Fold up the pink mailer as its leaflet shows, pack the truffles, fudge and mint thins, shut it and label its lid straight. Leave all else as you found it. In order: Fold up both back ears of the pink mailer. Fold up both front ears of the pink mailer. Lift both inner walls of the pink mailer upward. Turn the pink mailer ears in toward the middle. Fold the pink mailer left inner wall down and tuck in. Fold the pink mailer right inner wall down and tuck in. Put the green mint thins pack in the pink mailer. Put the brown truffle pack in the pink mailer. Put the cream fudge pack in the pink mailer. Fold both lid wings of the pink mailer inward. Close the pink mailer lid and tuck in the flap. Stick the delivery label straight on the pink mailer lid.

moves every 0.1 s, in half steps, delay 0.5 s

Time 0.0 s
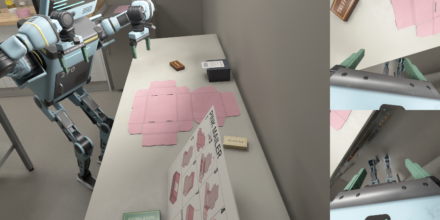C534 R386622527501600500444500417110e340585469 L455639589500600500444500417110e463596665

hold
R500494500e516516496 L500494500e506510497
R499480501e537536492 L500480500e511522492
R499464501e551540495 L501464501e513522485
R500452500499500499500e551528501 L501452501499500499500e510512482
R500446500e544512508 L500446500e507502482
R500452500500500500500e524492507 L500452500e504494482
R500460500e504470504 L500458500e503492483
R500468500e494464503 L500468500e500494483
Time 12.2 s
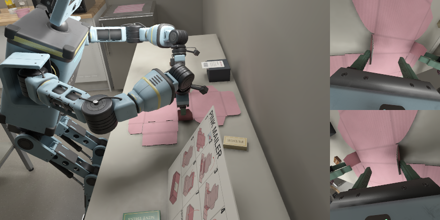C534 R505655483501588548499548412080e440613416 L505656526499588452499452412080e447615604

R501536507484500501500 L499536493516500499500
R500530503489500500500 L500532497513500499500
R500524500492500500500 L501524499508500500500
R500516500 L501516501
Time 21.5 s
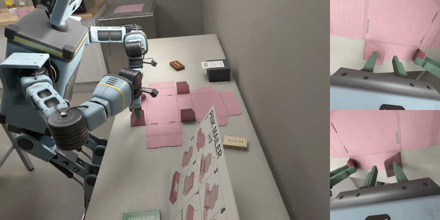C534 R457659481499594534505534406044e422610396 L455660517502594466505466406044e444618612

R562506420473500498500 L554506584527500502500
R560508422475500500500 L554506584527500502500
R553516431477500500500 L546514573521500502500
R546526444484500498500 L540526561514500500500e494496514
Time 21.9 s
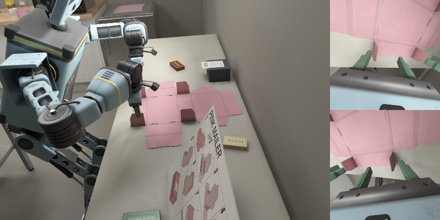C534 R460649473499595530505530405080e419605393 L457651526502595470505470405079e443612617

R537542455490500498500 L535544547510500499500e493506515
R533556462 L529554539
R529562469 L525560531503500500500
R523558475499500499500e501512501 L522556529
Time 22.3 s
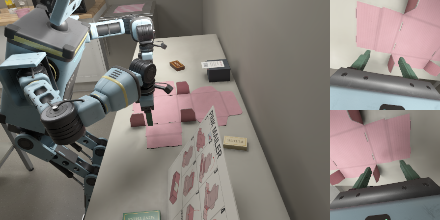C534 R473651456499599512505512401080e420603395 L468652544500599488505488401080e442607622

R514534486 L513534516
R504510496 L504512504
hold
L499500499
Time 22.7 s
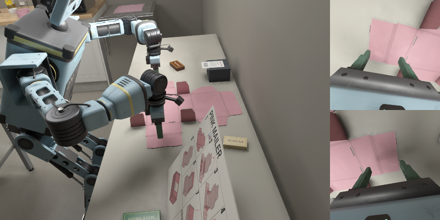C534 R481661446499600506505506400080e422606396 L475662555500600494505494400080e440609626

L500498500
R500496506500502500500 L503496506
R500494511 L504496510
R500508511 L503508509
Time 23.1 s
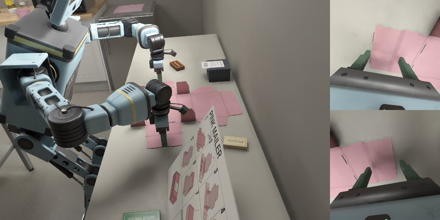C534 R484667444500600505506505400080e422608396 L478668558500600495505495400080e439613627

R500524506 L501524501
R500532503 L500532497
R500530503 L500530494
R500518508 L500518492
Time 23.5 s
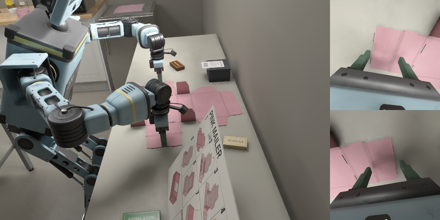C534 R484666444500600505505505400080e422608396 L478668558500600495505495400080e439613628

R500508511 L500508489
R500506517 L500506483
R500504520 L500504477
R500490517 L500492483
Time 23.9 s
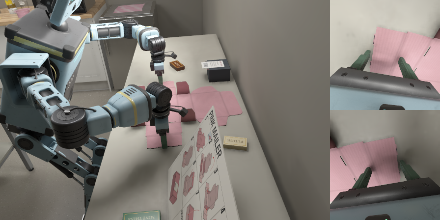C534 R484671446500600505505505400080e423609397 L478673558500600495505495400080e438615628

R498476518 L500476480
R500464523 L500464477e506476494
R498464527 L499462473e507478490
R498468533 L498466469
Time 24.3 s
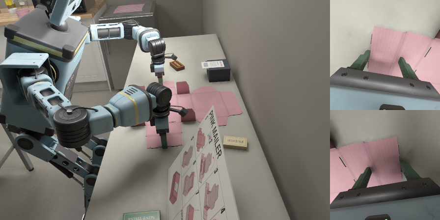C534 R484672447500600503504503400082e424610398 L478673557500600497505497400080e439616626

R498476533 L499474467
R498482533 L499482467
R498488530 L498488469
R498494527 L499492470
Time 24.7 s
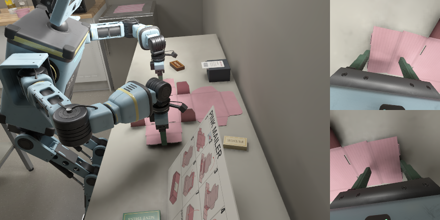C534 R484667448500600503504503400083e425609398 L479668556500600498505498400082e440613625

R500494517 L500494480
R502498487 L498498510
R502504459 L498504541
R501518449 L498518552
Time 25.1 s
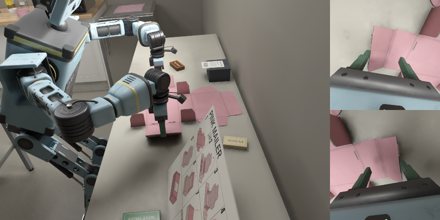C534 R483661452500600503504503400081e427606400 L479662552500600498505498400081e442610622

R501528455 L499528545
R502522473 L500522525
hold
R500500500
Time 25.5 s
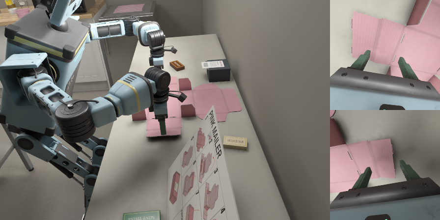C534 R484660452500600505505505400080e427606400 L479661552500600496505496400080e442609621

hold
R500500503 L501500504
R498500518500502500500 L507502518500502500500
R498502535500504500500e514496512 L516502534500504500500
